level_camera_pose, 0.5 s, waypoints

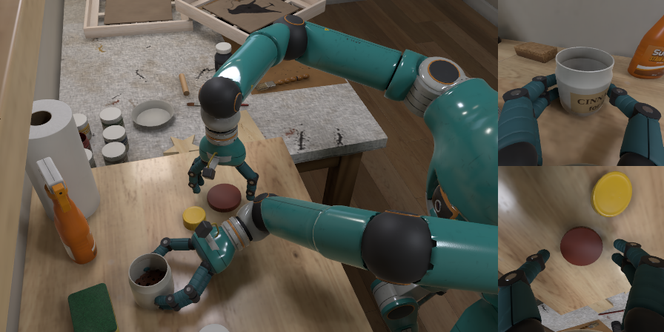R -46 708 644, 0 100 1, -97 0 26, 96, tips 0 -57 146, 12 56 147, -12 56 147. L -154 714 426, -84 24 -48, -50 0 87, 64, tips 0 43 145, 12 -38 146, -12 -37 146. Camera 743, 1 70 71, 100 -1 0
R489677411500600501403500526096t500500500i500500500m500500500 L461678357416524452450500587064t500500500i500500500m500500500

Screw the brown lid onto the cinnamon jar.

R489681411500600501403500526096 L461678357416524452450500587049t500466492i500528493m500528493
